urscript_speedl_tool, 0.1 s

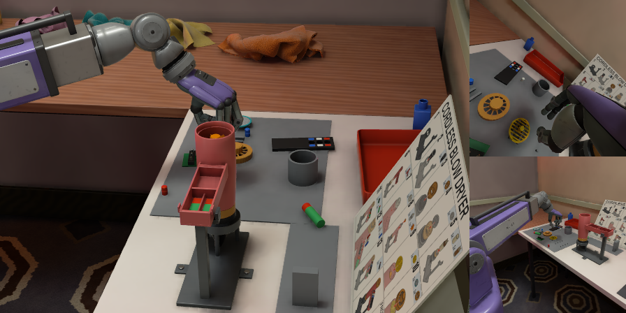R -55 685 1318, 1 100 -1, 98 -1 -20, 22, tips 15 29 122, 24 66 123, 7 66 123, -9 31 78, -18 32 70. Base. Camera 795, -2 49 87, 100 4 0

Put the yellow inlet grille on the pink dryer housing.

speedl(in_tool([0.025, -0.005, 0.095, 0.01, -0.01, -0.05]), a=5)
rq_move(196)
set_thumb([0.000, 0.000, 0.000])
set_index([0.000, 0.000, 0.000])
set_middle([0.000, 0.000, 0.000])
set_ring([0.000, 0.000, 0.000])
set_little([0.000, 0.000, 0.000])
set_base([0.000, 0.000, 0.00])
